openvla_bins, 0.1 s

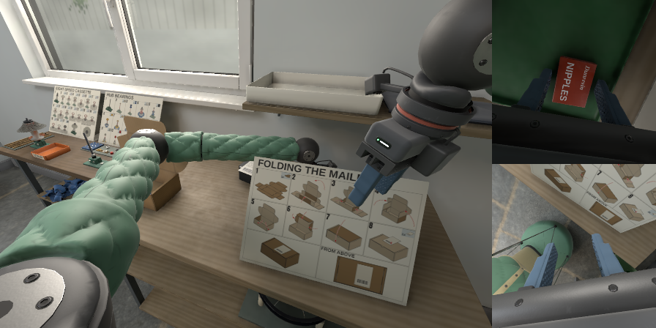R 193 41 334, -9 74 67, 88 -25 40, 48. L 242 135 819, 21 86 47, -26 51 -82, 59. Base. Camera 1325, 0 -85 -52

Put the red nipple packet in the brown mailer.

128 128 128 128 128 128 112 128 128 128 128 128 128 77 128 128 128
